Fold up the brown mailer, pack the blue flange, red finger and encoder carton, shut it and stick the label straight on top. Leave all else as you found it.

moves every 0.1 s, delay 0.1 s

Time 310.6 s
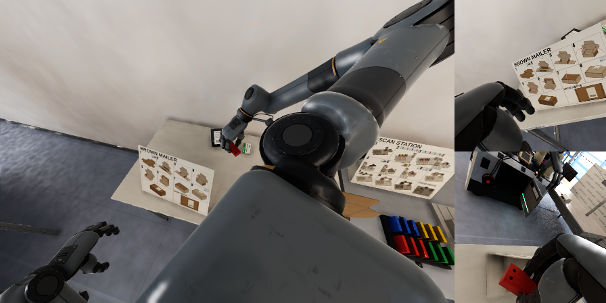C555 R504635345500600500415500447019t517526623i525564625m506560624r487556621e578531324 L412635254500600500518500402066t517494624i527412625m506411625r484412621e477626185 E449555

L500499501e502500505 B500500470
R502500500 B500500462
B500500454
R502499500 L501500500 B500500448
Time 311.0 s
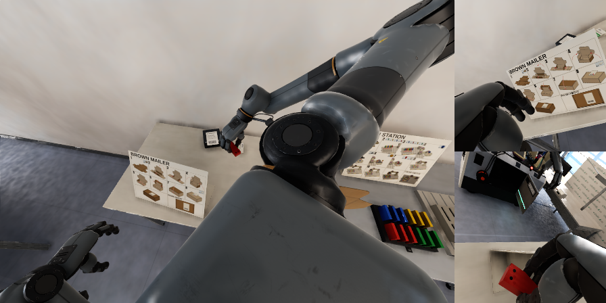C555 R504635345500600500415500447019t517526623i525564625m506560624r487556621e578531324 L412634254500600500518500402066t517494624i527412625m506411625r484412621e478626186 E449555

B500500442
B500500436
R500499500500501500500 B500500430
B500500426
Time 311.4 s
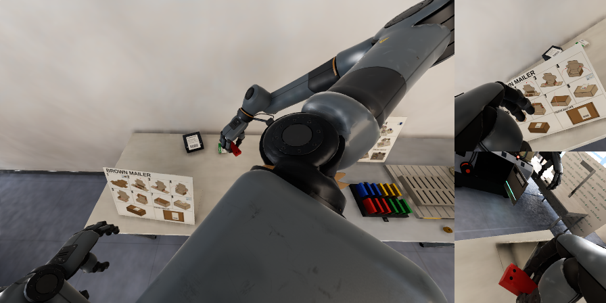C555 R505635345500600500415500447019t517526623i525564625m506560624r487556621e578531324 L412635254500600500518500402066t517494624i527412625m506411625r484412621e478626186 E449555

R501500500 Le497501497 B500500423
B500500420
B500500418
B500500417
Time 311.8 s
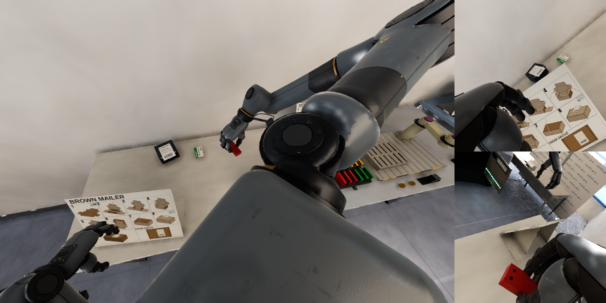C555 R505635345500600500415500448019t517526623i525564625m506560624r487556621e578531324 L412634254500600500518500402066t517494624i527412625m506411625r484412621e477626185 E449555

L500500500 B500500417
B500500418
B500500420
B500500424
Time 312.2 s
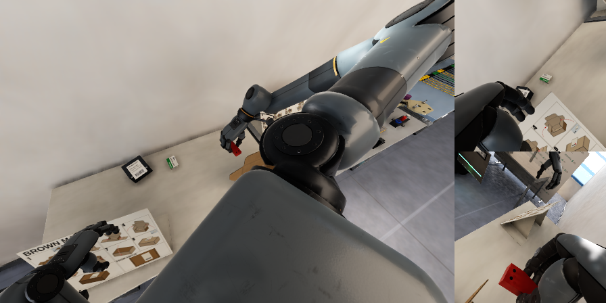C555 R505635345500600500415500448019t517526623i525564625m506560624r487556621e578531324 L412634254500600500518500402066t517494624i527412625m506411625r484412621e477626185 E449555

B500500428
B500500432
R499499499 B500500438
Rt501516496i499491498r500497499 L500500499 B500500445
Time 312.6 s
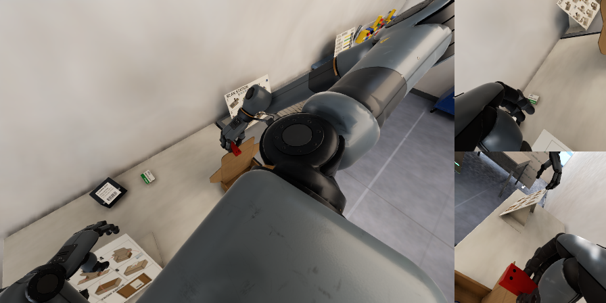C555 R505635345500600500415500448019t517526623i525564625m506560624r487556621e578531324 L412634254500600500518500402066t517494624i527412625m506411625r484412621e477626185 E449555

B500500452
B500500459
B500500466
L499500499 B500500475
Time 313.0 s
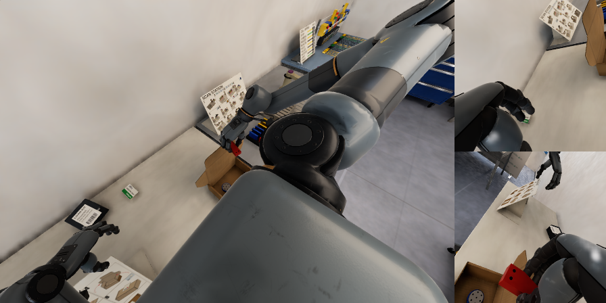C555 R505635345500600500415500448019t516526623i525564625m506560624r487556621e578531324 L412634254500600500518500402066t517494624i527412625m506411625r484412621e477626185 E449555

R499500500 Le503499503 B500500484
R498500500500499500500 L499500499e500499499 B500500493
hold
L499500499
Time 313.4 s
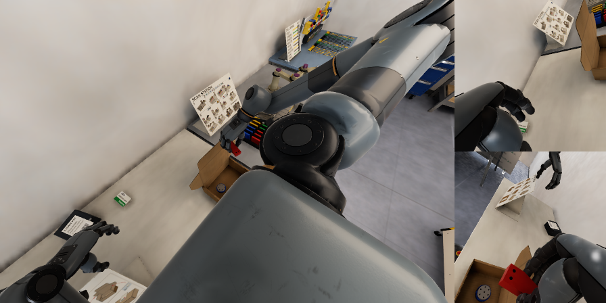C555 R504635345500600500415500448019t516526623i525564625m506560624r487556621e577531324 L412635254500600500518500402066t517494624i527412625m506411625r484412621e477626185 E449555

hold
R500499499
hold
hold
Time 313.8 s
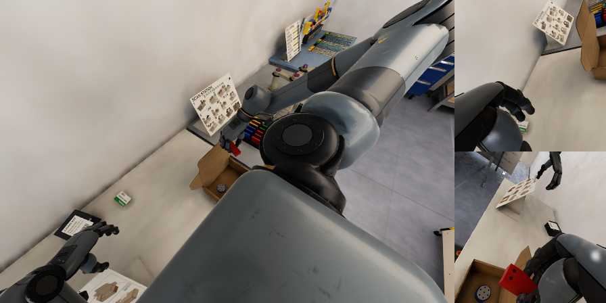C555 R504635345500600500415500447019t516526623i525564625m506560624r487556621e578531325 L412635254500600500518500402066t517494624i527412625m506411625r484412621e477626185 E449555

hold
R500509500
R499521500
R499536500
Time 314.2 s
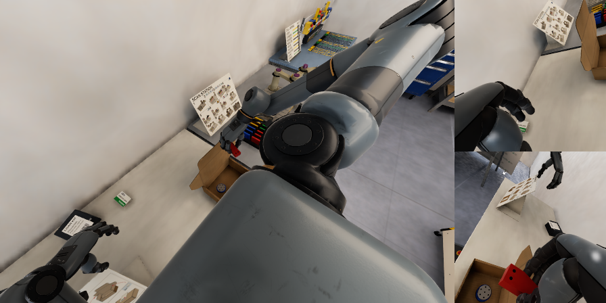C555 R504638345500600500415500447019t516526623i525564625m506560624r487556621e577532326 L412635254500600500518500402066t517494624i527412625m506411625r484412621e477626185 E449555

R499548500
R499554500e472521530
R498555500e475529526
R499555499e476534522
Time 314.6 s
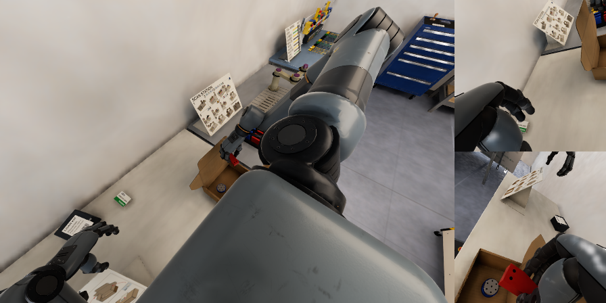C555 R504659345500600499415500447019t516526623i525564625m506560624r487556621e567538337 L412635254500600500518500402066t517494624i527412625m506411625r484412621e477626184 E449555

R499554499
R498553500
R498553500
R498550500
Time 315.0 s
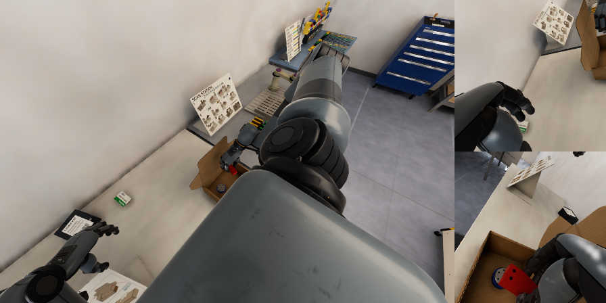C555 R503683345500600500415500447019t516526623i525564625m506560624r487556621e557554345 L412635254500600500518500402066t517494624i527412625m506411625r484412621e477626185 E449555

R498547500
R498543500
R499539500
R499534500
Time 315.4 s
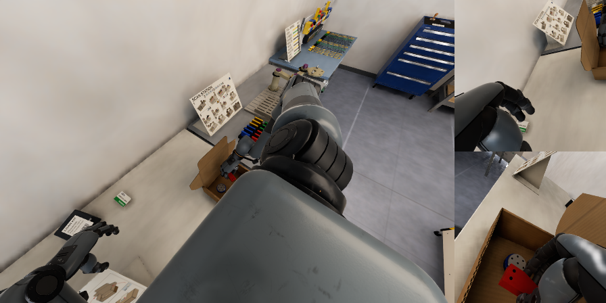C555 R503703346500600500415500447019t516526623i525564625m506560624r487556621e550573345 L412635254500600500518500402066t517494624i527412625m506411625r484412621e477626184 E449555

R499529500
R499523500500500500500
R499518500
R500512500
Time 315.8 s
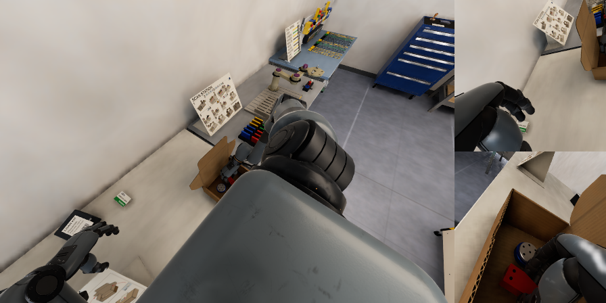C555 R502716346500600500415500447019t516526623i525564625m506560624r487556621e545585342 L412635254500600500518500402066t517494624i527412625m506411625r484412621e477626185 E449555

R501508500
hold
hold
R500500500
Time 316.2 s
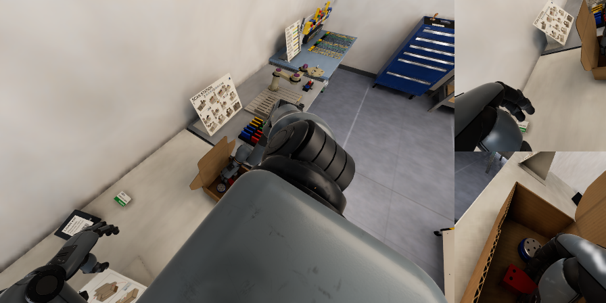C555 R502719346500600500415500447019t516526623i525563625m506560624r487556621e544589341 L412635254500600500518500402066t517494624i527412625m506411625r484412621e477626185 E449555

hold
Rt501512497i500493498m500497499r500498499
Rt500504499i500498499m500499499r500499500
Rt500499500i500501500m500501500r500501500
Rt500499500i500501500r500502500
Rt500499500i500502500m500502500r500502500
Rt500498500i500503500m500503500r500503500
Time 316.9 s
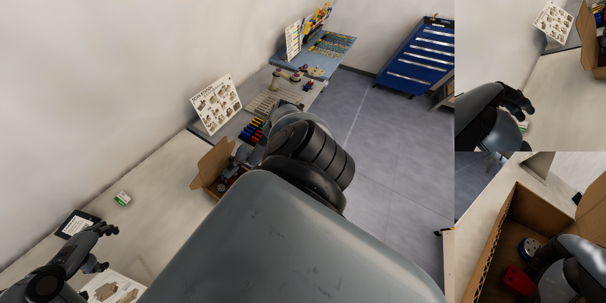C555 R502719346500600500415500447023t516524624i525565625m506561624r487557621e544589341 L412635254500600500518500402066t517494624i527412625m506411625r484412621e477626185 E449555

Rt500495500i501508500m500508500r499507500
Rt500493500i501509500m500511500r499511500
Rt501496500m500509500
Rt501500500r499510500
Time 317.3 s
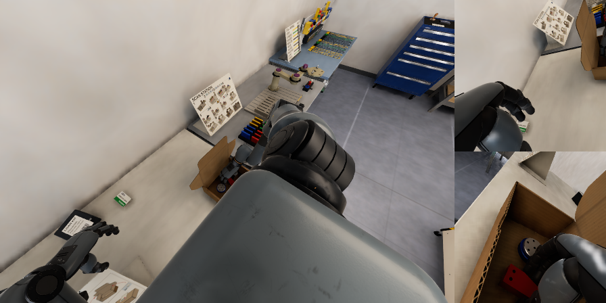C555 R502719346500600500415500447037t516518624i526573625m506571624r486566621e544589341 L412635254500600500518500402066t517494624i527412625m506411625r484412621e477626185 E449555

hold
Ri500499500
hold
hold
hold
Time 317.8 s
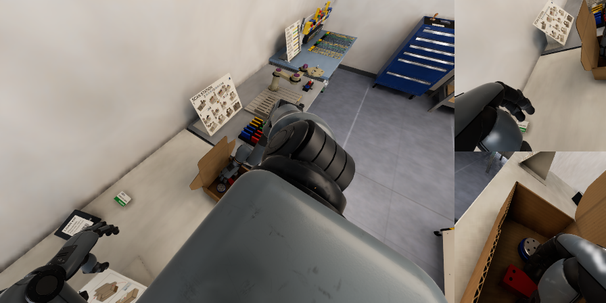C555 R502719346500600500415500447038t517519624i526574625m506574624r485574621e544589341 L412635254500600500518500402066t517494624i527412625m506411625r484412621e477626185 E449555

R500499500
R500495500
R500481500e506480508
R501466499e512466512
R502456499e516458511
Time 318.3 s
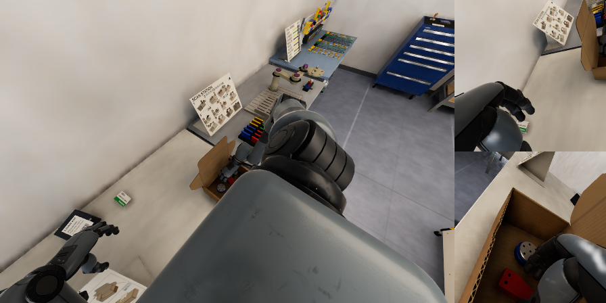C555 R502713346500600500415500447038t517519624i526574625m506574624r485574621e545585342 L412635254500600500518500402066t517494624i527412625m506411625r484412621e477626185 E449555

R502454498e516458508
R501463499
R501476499
R500489500
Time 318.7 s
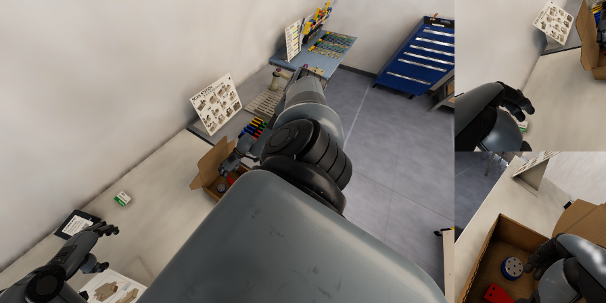C555 R503695346500600501415500447038t517519624i526574625m506574624r485574621e552568346 L412634254500600500518500402066t517494624i527412625m506411625r484412621e477626185 E449555

R500497500
hold
hold
R505490503500501500500t500498500i500503500m500503500r500502500
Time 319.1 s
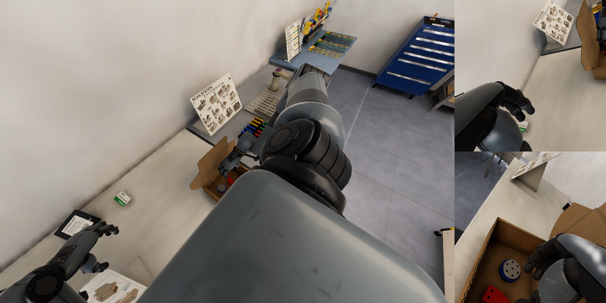C555 R503694345500600500415500447038t517519624i526574625m506574624r485574621e553566346 L412634254500600500518500402066t517494624i527412625m506411625r484412621e477626185 E449555

R511478507500503500500t500492500i501508500m500508500r499508500
R518462512500505500500t500487500i501513500m500513500r499513500
R524450515500506500500t500483500i502516500m500516500r499515500
R527445517500506500500t500488500r499511500
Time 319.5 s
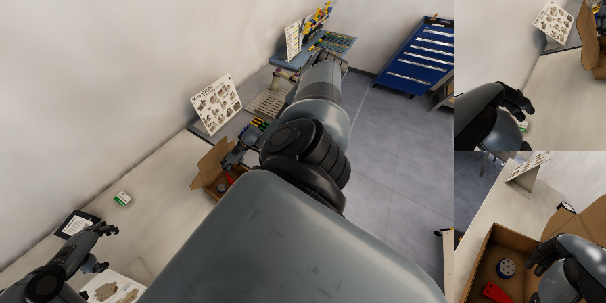C555 R509681349500600500412500452058t517510624i527584625m506584625r484585621e558557344 L412635254500600500518500402066t517494624i527412625m506411625r484412621e477626185 E449555

R527445518499507500500
R524447522499508500500
R522452527499510500500
R518460538499513500500
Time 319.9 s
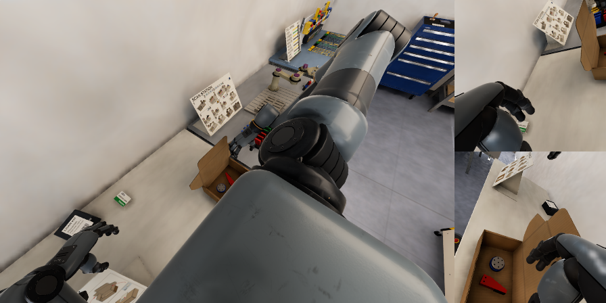C555 R520657358500600500407500462076t517500624i528593625m506593624r483593621e569538335 L412634254500600500518500402066t517494624i527412625m506411625r484412621e477626185 E449555

R513467548500516500500
R509473556500518499500
R507477560499520499500
R506479561500520500500
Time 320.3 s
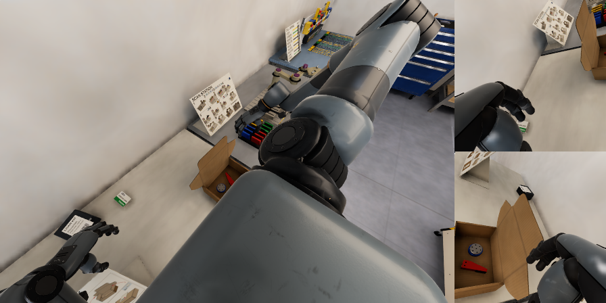C555 R525643379500600500401500486076t517500624i528593625m506593624r483593621e572533331 L412634254500600500518500402066t517494624i527412625m506411625r484412621e477626185 E449555

R506480558501520500500
R505484545501516500500
R504488530501510500500
R502494515500505500500
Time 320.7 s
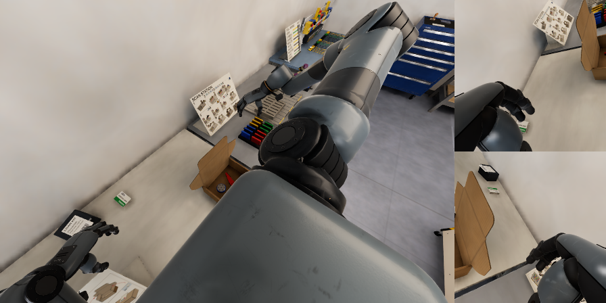C555 R528636401500600500401500512076t517500624i528593625m506593624r483593621e570536334 L412634254500600500518500402066t517494624i527412625m506411625r484412621e477626184 E449555

hold
hold
hold
B500500502
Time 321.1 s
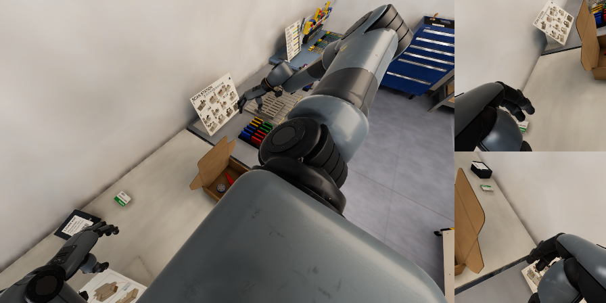C555 R528635404500600499401500515076t517500624i528593625m506593624r483593621e569537335 L412634254500600500518500402066t517494624i527412625m506411625r484412621e477626185 E449555

B500500508
B500500517
B500500527
R498500500 Le504499504 B500500535
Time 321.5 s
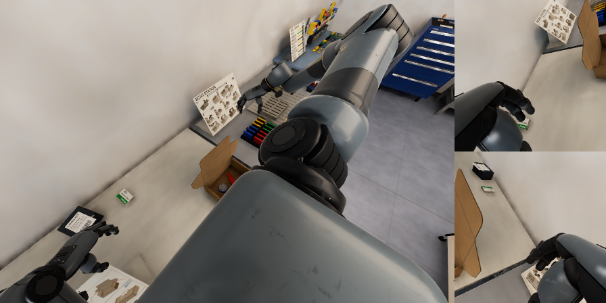C555 R528635404500600500401500515076t517500624i528593625m506593624r483593621e570537334 L412634254500600500518500402066t517494624i527412625m506411625r484412621e476626185 E449555

R497500500 B500500543
L499500499 B500500550
B500500557
R499499499 B500500563
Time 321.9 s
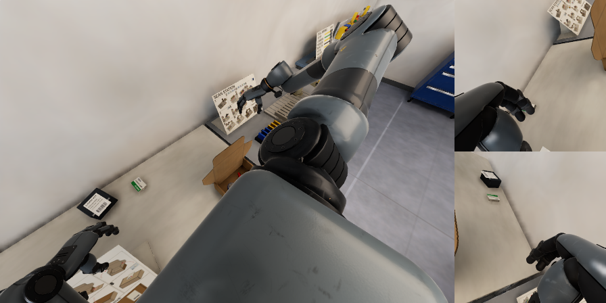C555 R528635404500600499401500515076t517500624i528593625m506593624r483593621e571537334 L412635254500600500518500402066t517494624i527412625m506411625r484412621e477626186 E449555

B500500568
L499500499e503499503 B500500573
R499500500 Le503499503 B500500577
R499500500 B500500580
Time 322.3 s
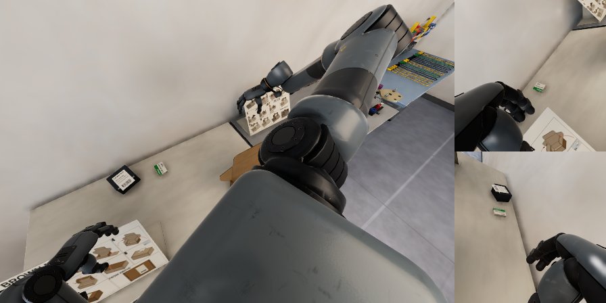C555 R528635404500600500401500515076t517500624i528593625m506593624r483593621e572537333 L412635254500600500518500402066t517494624i527412625m506411625r484412621e477626187 E449555

B500500581
L500500499 B500500582
B500500583
B500500582
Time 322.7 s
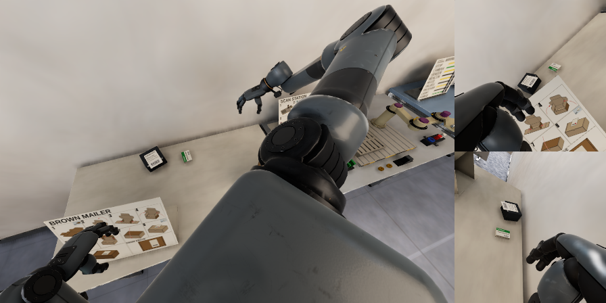C555 R528635404500600499401500515076t517500624i528593625m506593624r483593621e572537333 L412635253500600500518500402066t517494624i527412625m506411625r484412621e478626187 E449555

B500500579
B500500576
B500500572
B500500568
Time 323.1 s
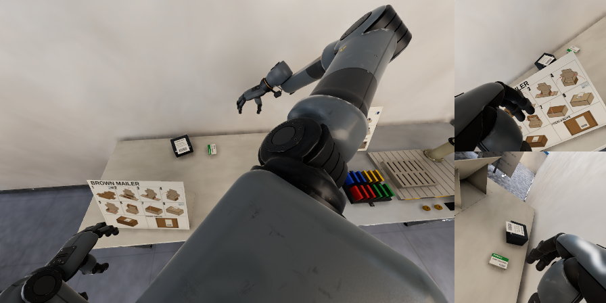C555 R528635404500600499401500515076t517500624i528593625m506593624r483593621e572537333 L412635254500600500518500402066t517494624i527412625m506411625r484412621e478626187 E449555

B500500562
B500500556
R501500499 B500500548
B500500541
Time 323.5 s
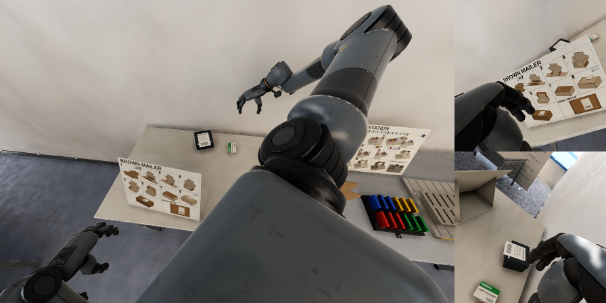C555 R528635404500600499401500515076t517500624i528593625m506593624r483593621e571537334 L412635254500600500518500402066t517494624i527412625m506411625r484412621e478626187 E449555

R502500500 L501500501 B500500532
B500500524
Le497501497 B500500516
R502500500 Le494502492
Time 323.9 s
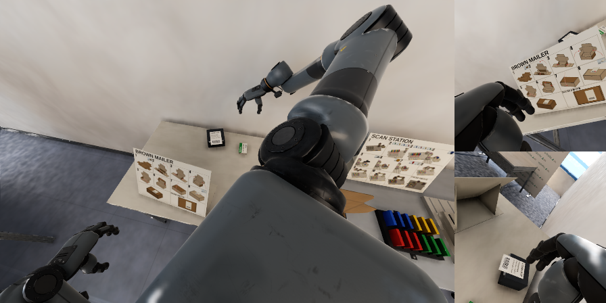C555 R528635404500600500401500515076t517500624i528593625m506593624r483593621e570537335 L412635254500600500518500402066t517494624i527412625m506411625r484412621e479626187 E449555

hold
hold
hold
hold
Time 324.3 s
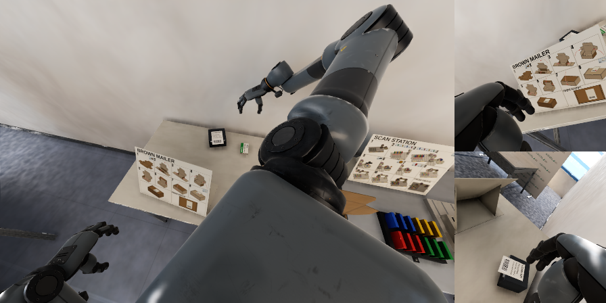C555 R528635404500600500401500515076t517500624i528593625m506593624r483593621e569537335 L412635254500600500518500402066t517494624i527412625m506411625r484412621e477626185 E449555

hold
L500500500
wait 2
R500501500 L500501500
R500504500e500504500 L500504500e500504500
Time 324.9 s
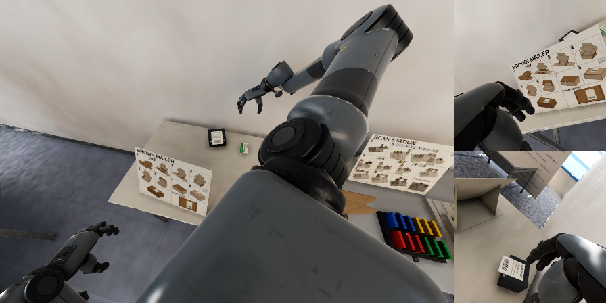C555 R528635404500600500401500515076t517500624i528593625m506593624r483593621e569537335 L412635254500600500518500402066t517494624i527412625m506411625r484412621e477626185 E449555

R500509500e500509500 L500509500e500510500
R500514500e500514499 L500514500e500515500
R500518500e500519500 L500519500e500518500
R500523499e500522501 L500523500e501520499
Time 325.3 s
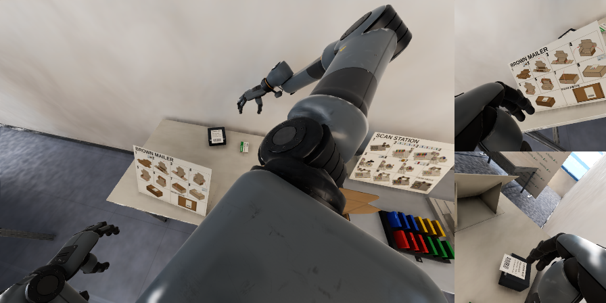C555 R528635404500600500401500515076t517500624i528593625m506593624r483593621e569536335 L412635254500600500518500402066t517494624i527412625m506411625r484412621e477625184 E449555

R500526500e499523502 L500525500e502520498
R500523500e499521501 L500523500e501520499
R500519500e500520500 L500520500e500520500
R500519500e500520500 L500520499e500520500
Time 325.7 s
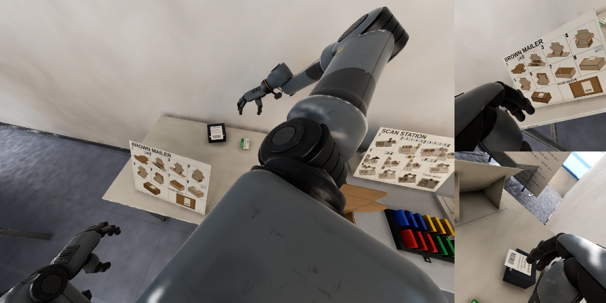C555 R528636404500600500401500515076t517500624i528593625m506593624r483593621e568537336 L412636254500600500518500402066t517494624i527412625m506411625r484412621e478626184 E449555

R500521499e500521500 L500520499e500520500
R499519500e500520500 L500519500e499521500
R501520500e500520500 L500520500e499521500
R500520500e500521500 L500521500e500521500
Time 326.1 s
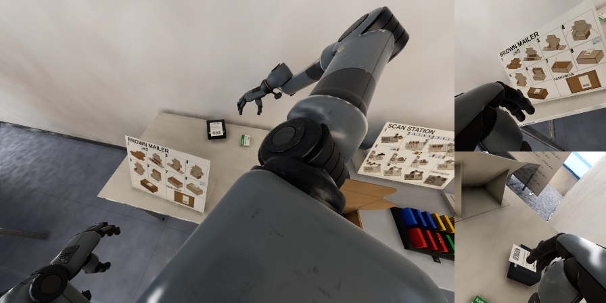C555 R528637404500600500401500515076t517500624i528593625m506593624r483593621e568536336 L412636254500600500518500402066t517494624i527412625m506411625r484412621e478625184 E449555

R500522499e500521500 L499522500e500521500
R500520500e501520500 L500520500e500521501
R499520500e500521500 L500520500e500520500
R500519500e500520500 L500519500e500520500
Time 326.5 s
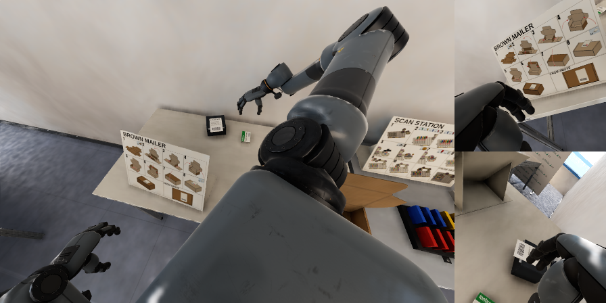C555 R528637404500600500401500515076t517500624i528593625m506593624r483593621e568536336 L412636254500600500518500402066t517494624i527412625m506411625r484412621e478625184 E449555

R500520500e500520500 L500520499e500520500
R500519500e500520499 L500519499e500521500
R500520499e500520500 L500520500e500521500
R500519500e500520500 L500520500e499521500
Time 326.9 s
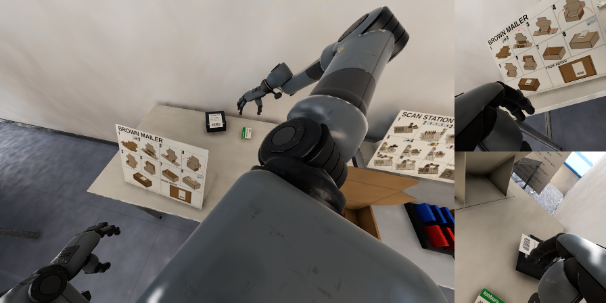C555 R528636404500600500401500515076t517500624i528593625m506593624r483593621e568536336 L412636254500600500518500402066t517494624i527412625m506411625r484412621e478625184 E449555

R500520500e501521500 L500520500e499521500
R500518500e501520499 L500518500e499521502
R501514499e502516498 L500514500e498520503
R499507500e501510499 L500508500e498513502
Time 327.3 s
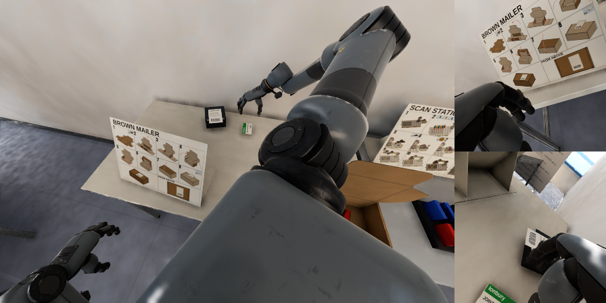C555 R528636404500600500401500515076t517500624i528593625m506593624r483593621e569536335 L412635254500600500518500402066t517494624i527412625m506411625r484412621e478625184 E449555

hold
R500500500
hold
hold
R500508500
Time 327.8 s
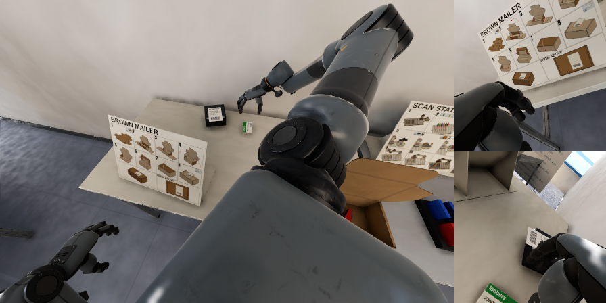C555 R528635404500600500401500515076t517500624i528593625m506593624r483593621e569537335 L412634254500600500518500402066t517494624i527412625m506411625r484412621e477626185 E449555

R500517500
R500529500
R500537500
R500541501
